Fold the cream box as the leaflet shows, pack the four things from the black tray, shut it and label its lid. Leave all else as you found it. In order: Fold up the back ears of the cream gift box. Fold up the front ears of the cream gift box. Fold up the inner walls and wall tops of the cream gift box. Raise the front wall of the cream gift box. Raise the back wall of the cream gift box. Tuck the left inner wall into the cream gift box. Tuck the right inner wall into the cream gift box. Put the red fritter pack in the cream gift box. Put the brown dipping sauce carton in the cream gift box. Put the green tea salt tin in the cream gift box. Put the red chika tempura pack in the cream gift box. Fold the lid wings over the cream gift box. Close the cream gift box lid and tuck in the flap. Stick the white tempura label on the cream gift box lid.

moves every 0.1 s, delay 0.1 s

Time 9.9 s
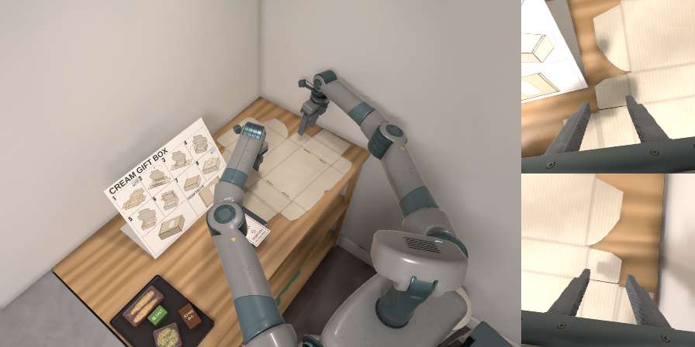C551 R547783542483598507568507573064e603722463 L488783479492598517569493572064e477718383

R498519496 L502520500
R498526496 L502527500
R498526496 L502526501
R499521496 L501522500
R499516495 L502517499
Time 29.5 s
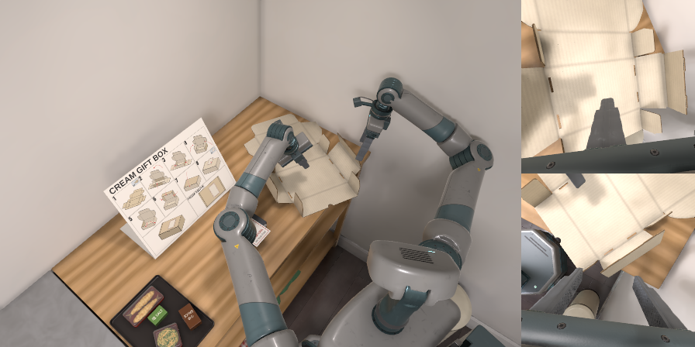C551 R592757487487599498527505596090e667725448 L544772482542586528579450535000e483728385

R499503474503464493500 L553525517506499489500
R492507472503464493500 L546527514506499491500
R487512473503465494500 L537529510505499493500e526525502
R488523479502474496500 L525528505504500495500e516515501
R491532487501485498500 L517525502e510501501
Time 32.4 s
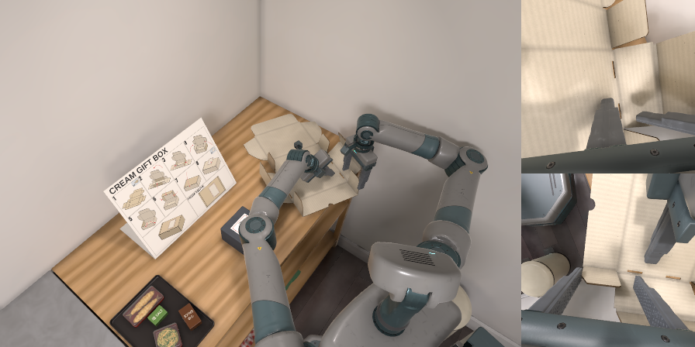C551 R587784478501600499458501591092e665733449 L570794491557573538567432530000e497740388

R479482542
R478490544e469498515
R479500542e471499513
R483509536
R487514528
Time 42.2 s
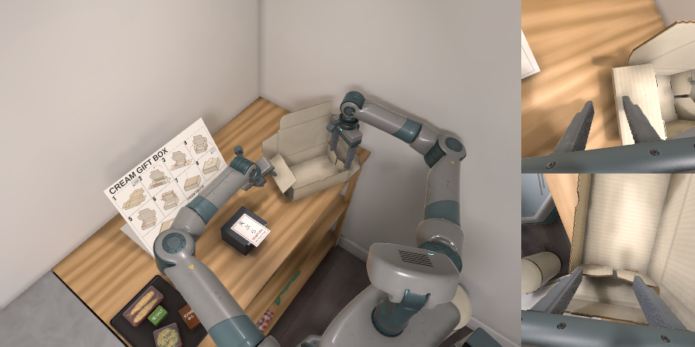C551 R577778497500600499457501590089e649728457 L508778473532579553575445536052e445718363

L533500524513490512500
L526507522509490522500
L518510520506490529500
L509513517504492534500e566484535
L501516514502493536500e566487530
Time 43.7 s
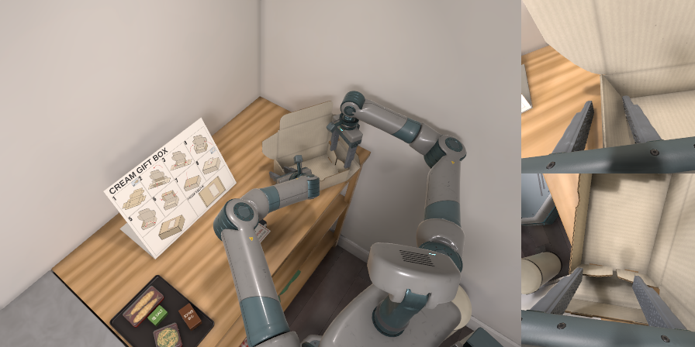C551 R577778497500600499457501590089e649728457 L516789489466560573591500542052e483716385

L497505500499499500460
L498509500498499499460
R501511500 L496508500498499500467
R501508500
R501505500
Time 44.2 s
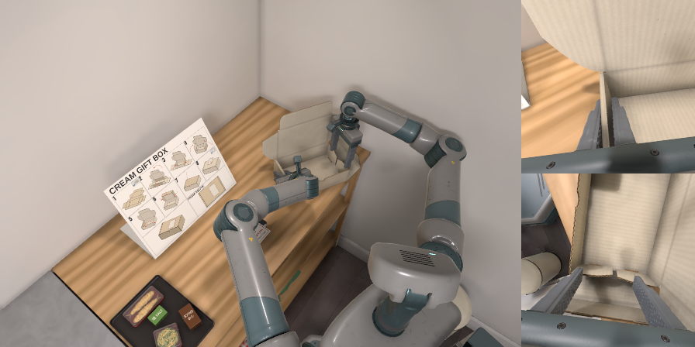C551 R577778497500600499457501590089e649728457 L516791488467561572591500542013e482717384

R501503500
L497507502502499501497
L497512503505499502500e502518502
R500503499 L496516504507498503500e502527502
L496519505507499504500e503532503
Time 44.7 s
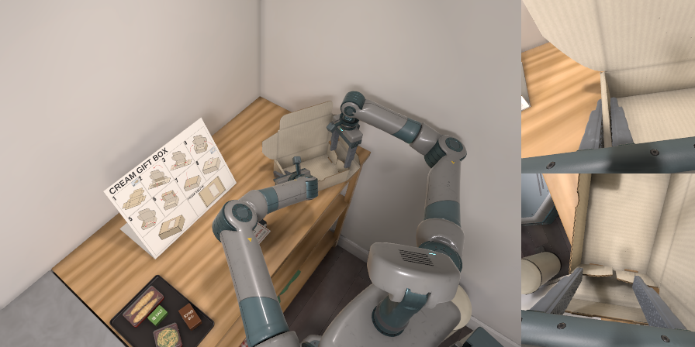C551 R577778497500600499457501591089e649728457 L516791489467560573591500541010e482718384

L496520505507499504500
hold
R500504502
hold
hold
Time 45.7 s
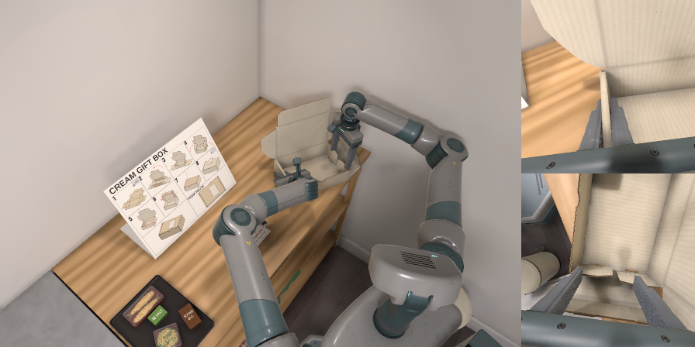C551 R577778496499600500457500590090e650728456 L515792489467559573591500541010e481722384

R500473502500501500500 L498503497499498500500
R495463496501508501500 L494501486499494500500
R489461487502517502500 L489499472502490501500
R485464480502523503500 L487499460502488501500e492496497
R484466479501525504500 L487499455502487501500e493494497
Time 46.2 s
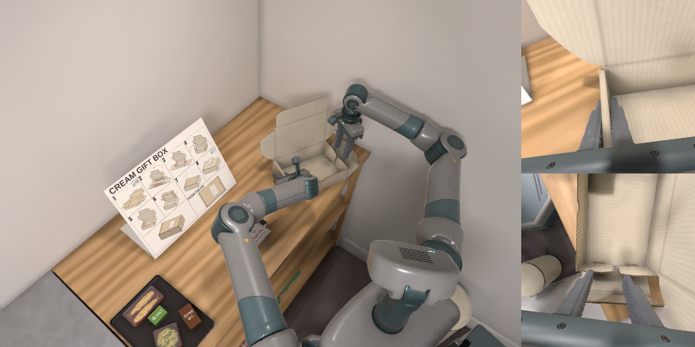C551 R577770497499600500462499593052e649725457 L515793487465563570590500544010e480721384

R485470482500525504500e494488502 L487499456502487501500
R487475487498525504500e495485501 L488500457501487501500
R490481494496525505500e500484499 L488500458501487501500
R494489502493525506500e500489499 L488501457500487501500
R496496510491524507500 L489501457500488501500
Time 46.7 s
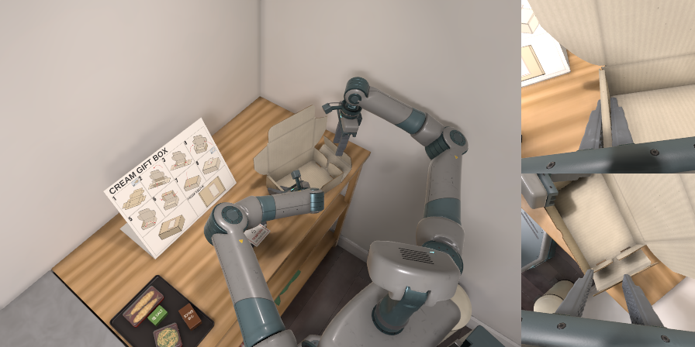C551 R570756490493600502503498600052e648719457 L509792467451562562578500562009e476718382

R495501516490524508500 L490501458500488501500
R493502520489523508500 L490501459501488501500
R490503522489523508500 L491500458501487501500
R487503523489523507500 L491500458501487501500
R485503522489522506500 L492500461501488501500e499506500
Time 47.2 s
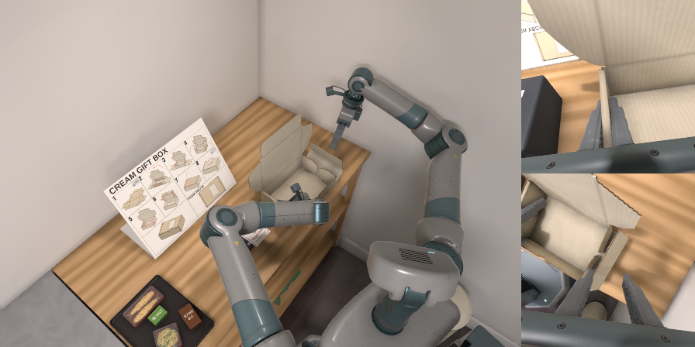C551 R567756497481598491537516591052e646719458 L505792449441562551565500576009e473720381

R488502516493516504500 L494500472500492501500e502503501
hold
hold
hold
L500500499
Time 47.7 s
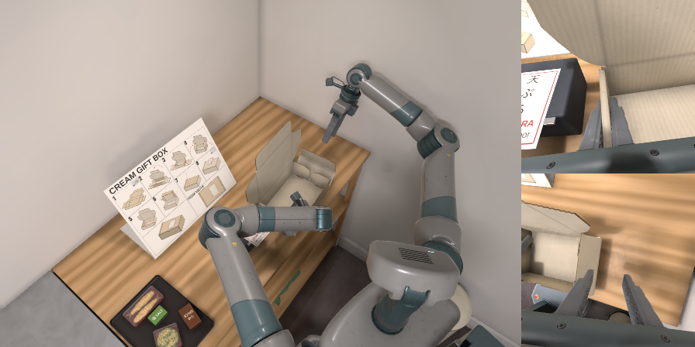C551 R563757503473595486554527580052e642720459 L503793439435562544556500583009e472721381

R500502499500500500500
R499519500498500501500
R498539502497500502500
R498553504496500502500
R497556503497500503500
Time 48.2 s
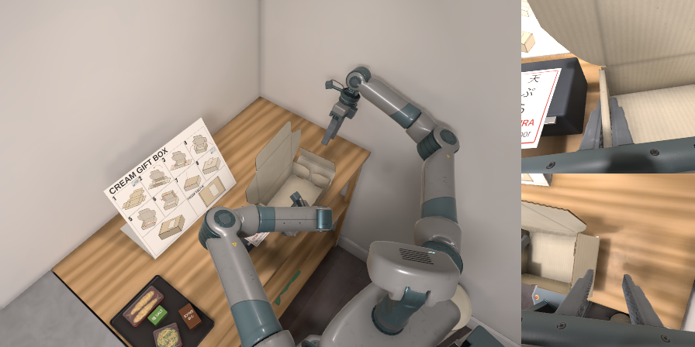C551 R563763504472595484554529579052e642722459 L503793439435562544556500583009e472721381

R491546494497500505500
R484532483496502509500
R476510474494505517500e521515492
R470494469491508525500
R467484466492510528500
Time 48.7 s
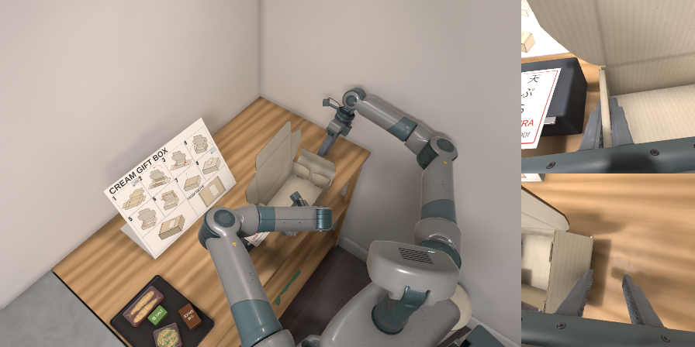C551 R558781500462590478551540576052e646732458 L503793439436563544556500583009e472721381

R464484465496511526500
R465489467503512520500
R467496471511511514500
R472503477520510507500
R477507482526509502500e515494492
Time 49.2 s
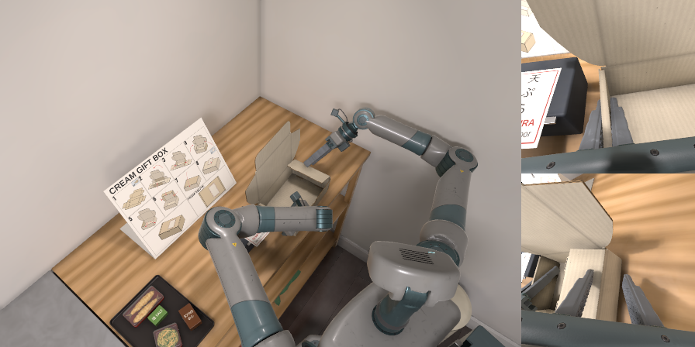C551 R544777487431571486546558568052e661737451 L503793439435563544556500583009e472721381

R482510488529507499500e508494496
R486512495531506498500
R489515501532504497500
R490519506532503496500
R491521511529502497500
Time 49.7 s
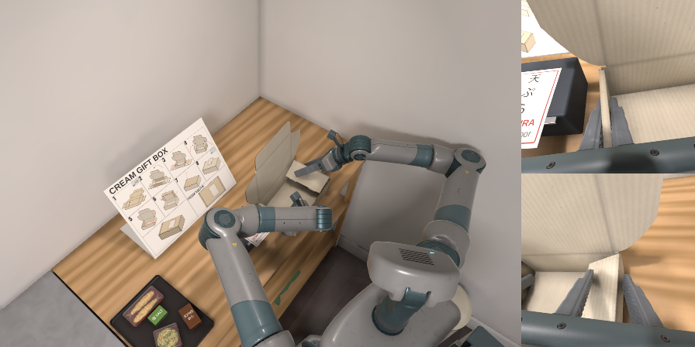C551 R536782483432569524554525580052e665736449 L502793439435563543556500583009e472721381

R496519516522501499500
R500516517513501500500
R502509512
R501503506
hold
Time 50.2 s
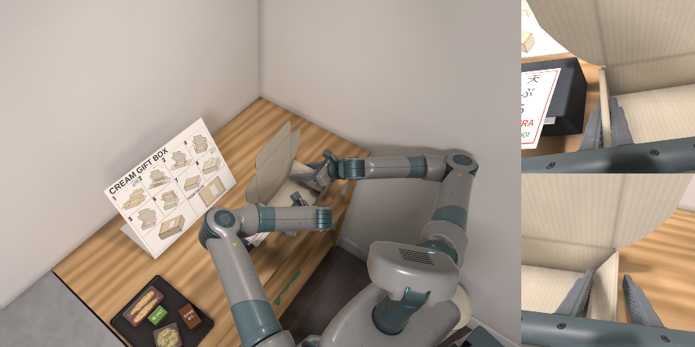C551 R534789488434560544556501583052e663742449 L503793439435563544556500583009e472721381

R500500502
hold
hold
R500504501501500499460
R500507501500500498460
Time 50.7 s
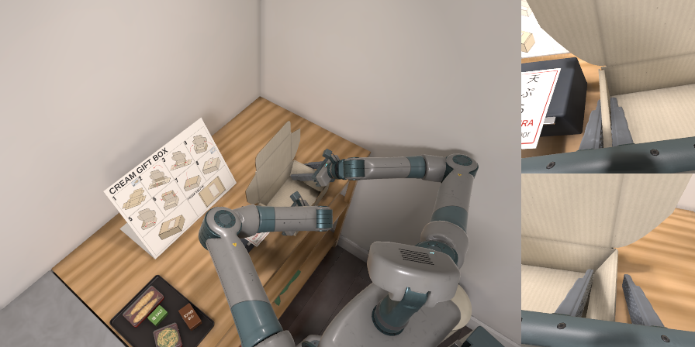C551 R534790488433560544556501583052e663742449 L503793439435563544556500583009e472721381

R501506502500501498464
hold
R499502499
R499503499
R497507500502500502496
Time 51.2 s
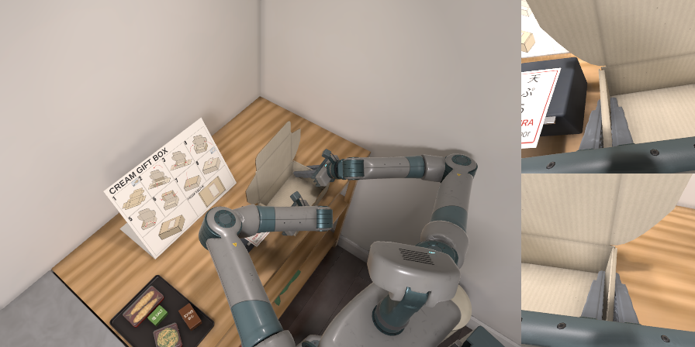C551 R535791489434561544556500583012e663742449 L503793439435563544556500583009e472721381

R496511501503500504500
R494515501504500506500
R494519502505501507500
hold
hold
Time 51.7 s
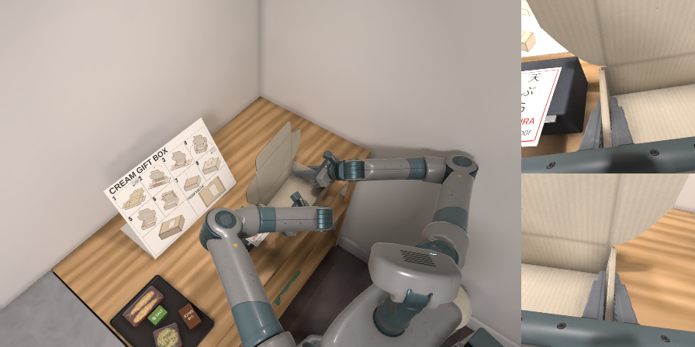C551 R535791489433559545556499583010e663743449 L503793438435563543556500583009e472721381

R494518501
hold
R494518500501501507500
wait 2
R496513500499501505510 L498498502501501502511
R498508499498501503500 L497497502
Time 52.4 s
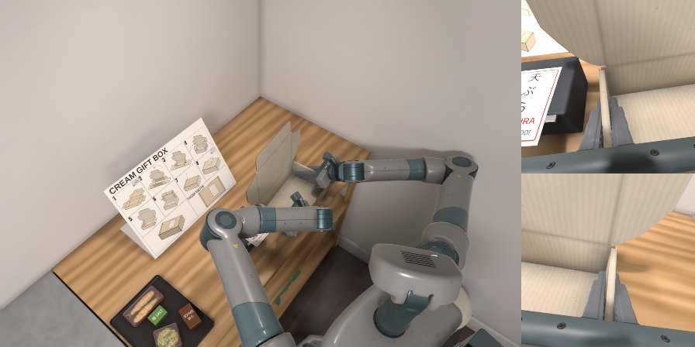C551 R535792490433558546555497583010e663743449 L503793438435563543556500583009e472721381

R499501499498501501500 L496495503
R499495500500501500500 L495495501501500501500
R499492501502501501500
R500493499
hold
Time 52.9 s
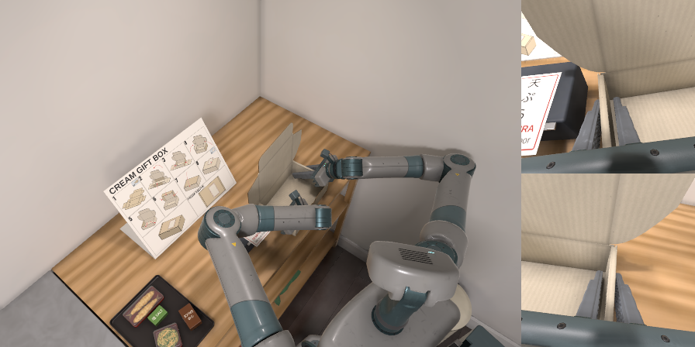C551 R534792489435563543555500583020e662742450 L501792440435562544556500583020e472720380

R501497499501500501500
hold
hold
hold
hold
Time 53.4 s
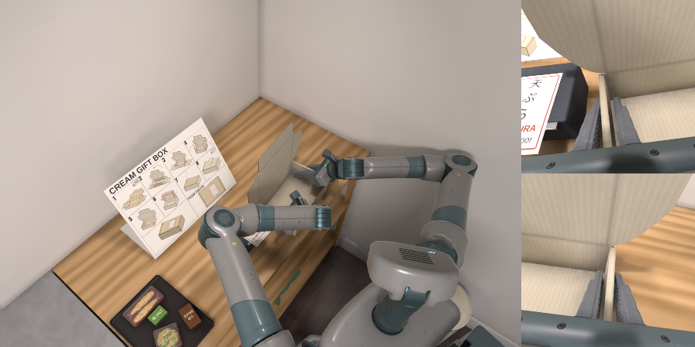C551 R535791489434561544556500583020e663742449 L501791440434561544556500583020e472720380

hold
hold
L501499498
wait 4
R499488499500500500510 L499486499501500500510e504480500
R498477499 L498471499e504465498
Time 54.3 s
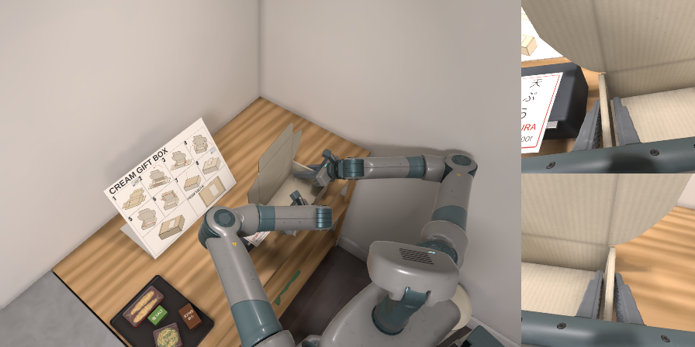C551 R535791489434561544555500583020e663742449 L502791439434561544556500583020e472720381

R498465499 L498455499499499499500e504447494
R500461499499500498500e497482504 L498448496497499496500e500445489
R504459502497500496500 L496448485494499491500e486446480
R509459506496500493500 L494454470491500487500e474447471
R517463510494500490500 L491463454489500483500e461455463
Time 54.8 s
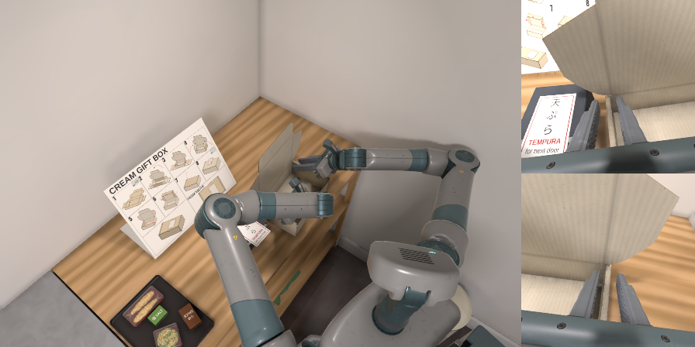C551 R535778490435563543556500583030e662736450 L501774438437565542555500583030e472700377

R524466515492499488500 L489470444487501482500
R532471519491499486500 L485481439486505482500
R535475521491497484500 L481492437486509483500
R532479519493491484500 L476502438487513485500
R525481515496483484500 L472508439488515487500
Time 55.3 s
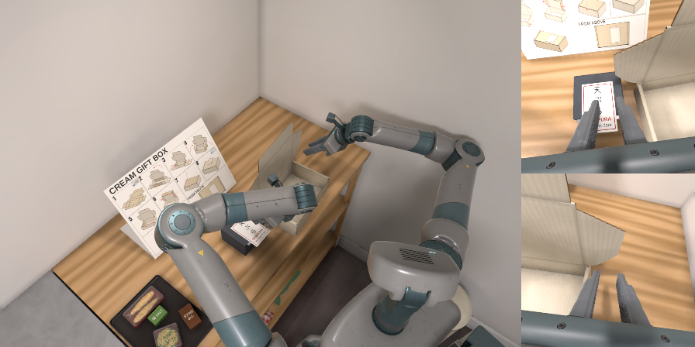C551 R546764497448578535554499584030e661727451 L496762416458585531560500580030e450687358

R519484511499477486500 L469511441490516489500
R515485509500474487500 L466511442491515492500
R511487507501473488500 L463511444494512494500
R509487506502473489500 L460511446496510497500
R508488505503472489500 L458511448498508498500
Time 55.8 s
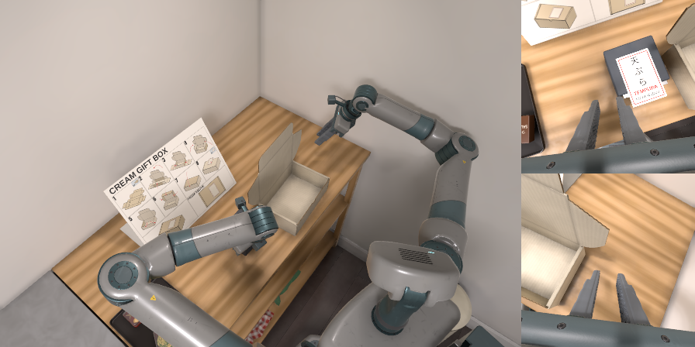C551 R554758503457589517524493597030e655723454 L483766391478594526576500565030e425695330

R508488505503472490500 L457510450498508499500
R507489505502472490500 L457509450499507500500
R508489505502472490500e473487509 L456509450499507501500
R508489505502472490500 L456510450500507501500
R508488505503472490500 L456510451500507500500
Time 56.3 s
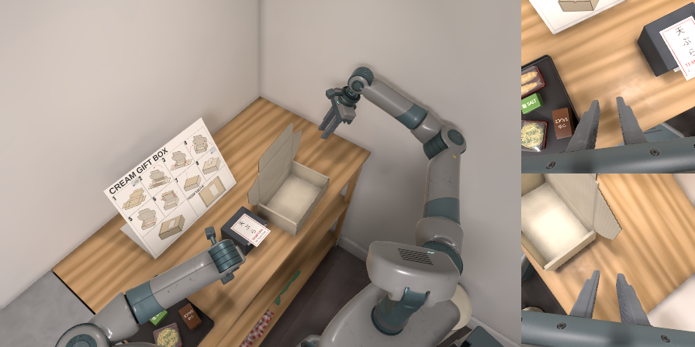C551 R558753506467594503481490598030e645719458 L464771369483595526583500555030e412704296

R508488506503472489500 L456510451499507500500
R508488507503472489500 L456509451499506500500
R509489507502471490500 L457509450500507501500
R509489507502471490500e472484503 L457509450500507501500
R510488507503472490500e473478503 L457509450500507501500
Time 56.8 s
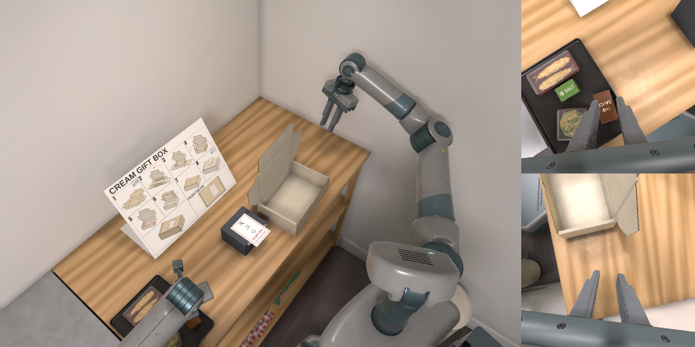C551 R561748509482598495440493580030e633713461 L445775348486595528589500546030e413716255

R509488507503474490500e478474499 L460509454500506500500
R506491505502482493500e484480499 L472506467500504500500
L486503483
R502499501500497499500 L496500495499501501500
hold
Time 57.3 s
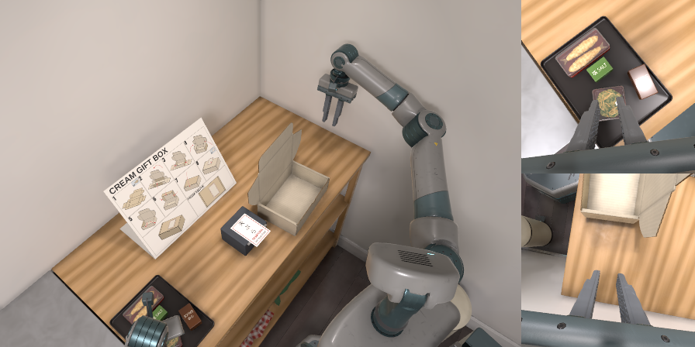C551 R564744512496600494417500556030e626705461 L430779331489595530592499539030e424723228

L501499500
hold
hold
R502499499 L501499500
hold
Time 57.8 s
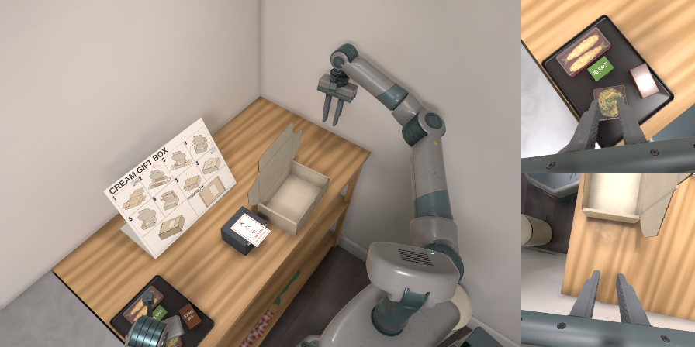C551 R564745512496600494417500555030e626705461 L430779331488595529592500538030e424723228

R502499499
L501499500
hold
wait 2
L502508500500500500540
L502517500500500500540
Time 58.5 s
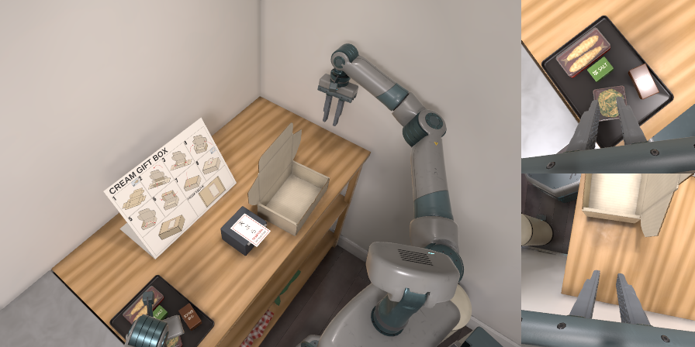C551 R564745512496600494417500555030e626705461 L430779331488595529592500538030e424723229

L502524500500500500540
L502526500500500500525
L502527500
L501526499
L501518499
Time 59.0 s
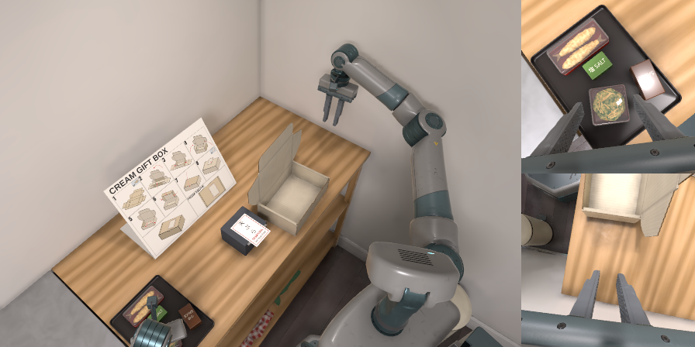C551 R564745512496600494417500555030e626705461 L431788332488595528592500538088e424725229

hold
L501502499
hold
hold
L500499500500500500480
hold
